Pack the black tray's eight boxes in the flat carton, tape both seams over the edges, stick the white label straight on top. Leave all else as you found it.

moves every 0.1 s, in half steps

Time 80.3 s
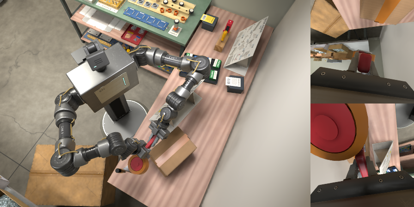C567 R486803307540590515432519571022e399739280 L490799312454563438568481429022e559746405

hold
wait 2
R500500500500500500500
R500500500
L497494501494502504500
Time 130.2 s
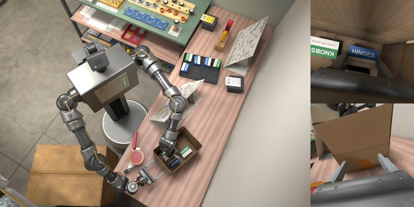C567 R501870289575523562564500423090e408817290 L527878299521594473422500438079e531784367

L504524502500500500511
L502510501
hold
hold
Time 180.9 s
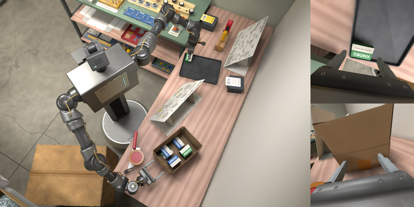C567 R501870290575523563564500423090e408817289 L568872516500600500471500404091e515775531

L497572501500498500500e512534493
L499564502e512534493
L500546500e507528494
L497530501
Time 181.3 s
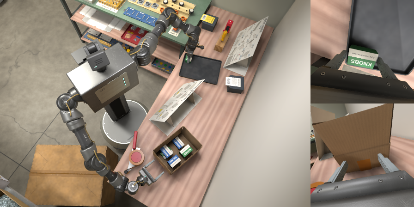C567 R501870290575523563564500423090e408817290 L568883516500600500472500404091e518781529

L500514500
hold
hold
L500500500500500500485
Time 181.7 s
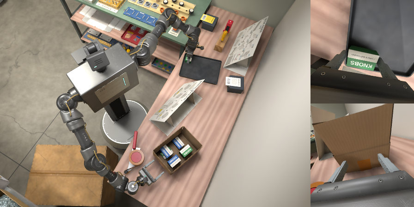C567 R501870290575523563564500423090e408817289 L568884516500600500472500404091e518782529

hold
hold
L500500500500500500494
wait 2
L508452493498502499506
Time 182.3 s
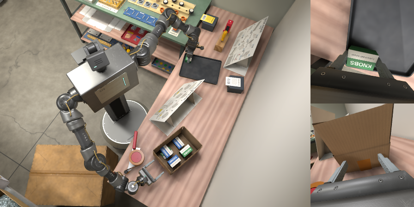C567 R501870290575523563564500423090e408817289 L568884516500600500472500404078e518782529

L520408481494504495500e484460510
L553394452484508488500e493472506
L584416425474514479500
L610436402468518474500
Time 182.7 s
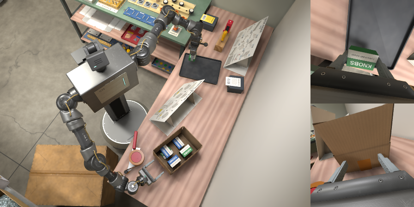C567 R501870290575523563564500423090e408817289 L576868508507599491467494406078e517777530

L617444392464518472500e535514481
L611444386464516472500e541522479
L596440381465516475500e537520478
L580436372469514477500e540514477
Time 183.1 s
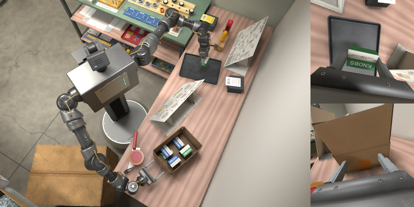C567 R501870290575523562564500423090e408817290 L597858487521592468455480413078e524780526

L568434366472512480500e536512475
L555434360475510482500e539510474
L541434356478510485500e538506471
L526436355481508489500e543500469
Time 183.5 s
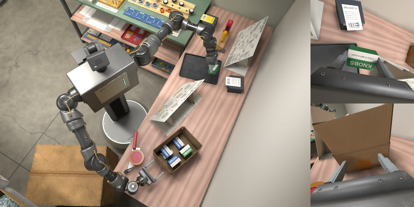C567 R501870290575523562564500423090e408817290 L608846461528583451446472421078e532782521

L516436353483508490500e545498466
L504438351486506493500e547494462
L494440349489506495500e552486456
L484444351493506497500
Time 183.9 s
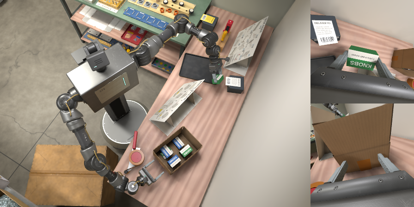C567 R501869290575523562564500423090e408817290 L609835437530577443441468426078e541780513

L476446354495508497500
L467448354496508498500
L460452355498506499500
L453456356502506501500
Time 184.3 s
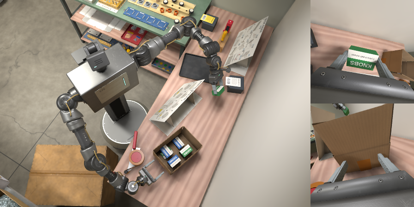C567 R501870290575523563564500423090e408817289 L603825406528575440437466430078e553774501

L448458356504506502500
L443462358505508504500e560448387
L437468362506508505500e554442375
L432472364511508505500e547438367
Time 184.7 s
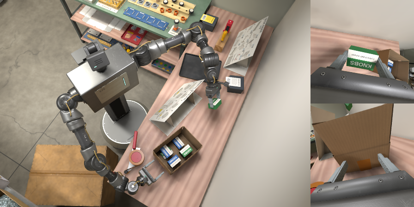C567 R501870290575523562564500423090e408817290 L594818382524577440435467431078e564765480

L425478368513508506500e538442354
L419484367514510507500e526440342
L416490370518510509500e513442336
L409500375523510508500
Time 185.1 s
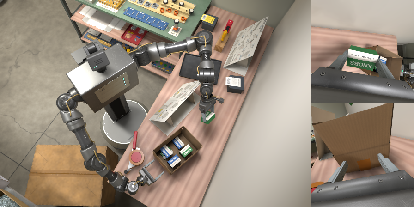C567 R501870290575523563564500423090e408817290 L578815354517583447432471432078e569754451

L403510381527510508500
L397528394532512508500
L394544406535514510500
L396568429541514511500
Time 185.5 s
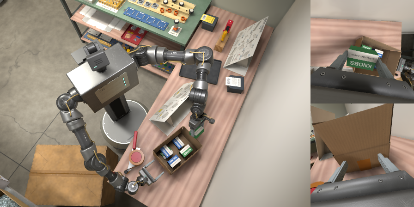C567 R501870290575523562564500423090e408817290 L561818335510592462429479432078e564748418

L402592454546516511500e433504338
L416616480547514509500e430518357
L433628497543514507500e435540379
L456638504529508505500
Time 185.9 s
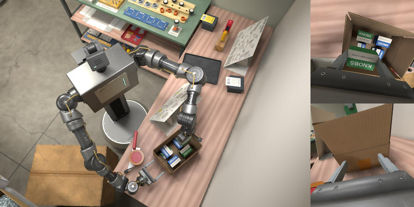C567 R501870289575523562564500423090e408817290 L542839327501600493423496436078e552751390

L478640505514504502500
L491634509
L491620514
L490592513
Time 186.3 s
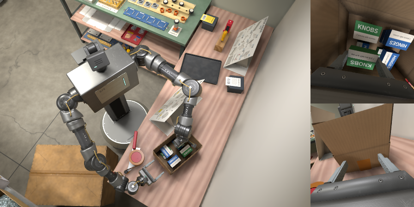C567 R501870290575523562564500423090e408817290 L539865329499600500422499437079e549768383

L491566509
L494538504
L499524502500500500512
hold
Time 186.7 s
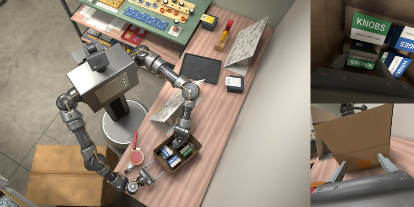C567 R501870290575523563564500423090e408817290 L538874330500600499422500437079e549774382

L499508502
L500502500500500500500
hold
hold
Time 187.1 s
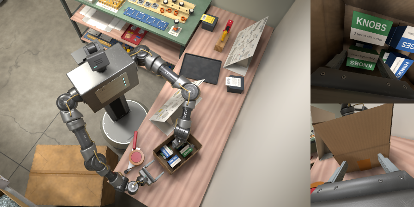C567 R501870290575523563564500423090e408817290 L538875330500600500422500437090e548775382

R494478495 L500446500
R489460490 L502392496
R484448486498504504500 L503352493
R481454489497510507500e461410446 L504350495
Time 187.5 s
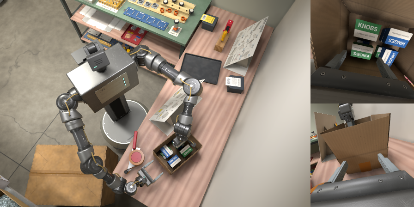C567 R499863288575524561563501422090e406810285 L538856329500600499422500437090e550765384

R478460485492516512500e455396446 L509352500497502501500e502398529
R479470488491518515500e453398454 L518360509492502503500e507396545
R483476490490520517500e460408463 L537372524487502505500e525410574
R486476496488522516460e462420473 L564392537483502503460e536434592
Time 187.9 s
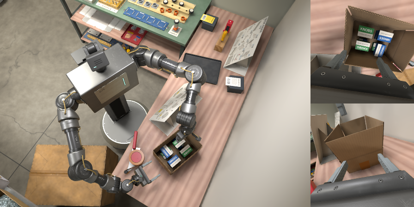C567 R496858286579533552554501416090e397792276 L541833330499600495422496438090e552746392

R493478501488522516460e467430480 L597428543486500498460e539462591
R500480504488522516460e474440485 L621468539487498490460e532486573
R506486510487520518460e488452492 L628518523492496485500
R512488512488518521460e495456496 L618558503491496481460
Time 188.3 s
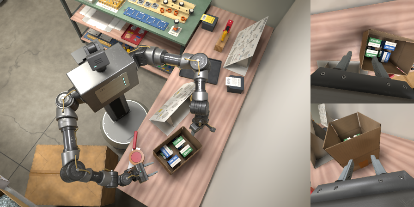C567 R496854287581547535540499408050e392780273 L565826338504599486422494438053e558742407

R517486519490514522460e511462501 L584596477492496479460
R523488522491512524460e521466503 L545612457491498481460e502544481
R527492528494508522467e528478507 L501600445493500486468e492566447
R531492528495506515500e532490508 L475572440495500491500e483552443
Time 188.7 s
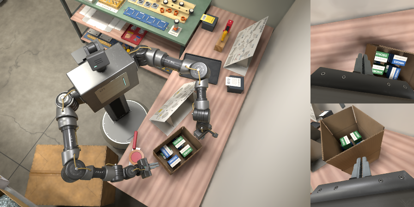C567 R500852291576560527533500406000e395774273 L572844330515597481422499437000e559752402

R530504530e533506509 L459544441e479546446
R533508529498502504500e535510510 L460522444497500496500e475520450
R531516528 L462516453e475514455
R535516530 L461522455498500499508
